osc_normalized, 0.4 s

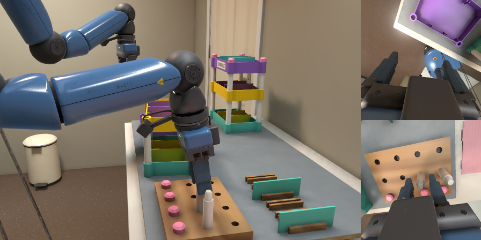R 425 -225 99, 16 -5 -99, -29 -96 0, 36. L 487 412 217, 0 0 -100, 0 -100 0, 94. Base. Camera 138 -688 394, 44 85 -29, 89 -46 0

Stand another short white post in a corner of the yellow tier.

[0.002, 0.000, -0.122, 0.000, 0.000, 0.000, 0.24, 0.000, 0.000, 0.000, 0.000, 0.000, 0.000, -1.00, 0.000, 0.000, 0.000]
